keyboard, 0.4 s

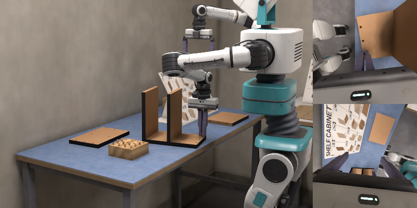R 212 280 2346, 0 100 0, 90 0 -44, 128. L 210 569 2038, 0 100 0, -93 0 36, 6. Base. Camera 605, 0 21 98, 100 0 0

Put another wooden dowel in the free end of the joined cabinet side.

L> r6 z12
